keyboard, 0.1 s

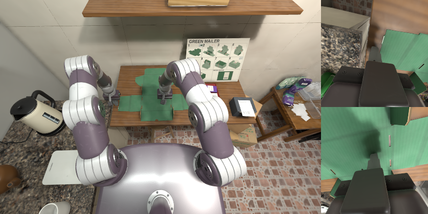R 27 777 490, 0 100 0, 100 0 2, 0. L -309 780 481, 0 100 0, 100 0 3, 0. Base. Head 0 60. Camera 792, 0 87 50, 100 0 0

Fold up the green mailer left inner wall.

L> d2 r1 w1
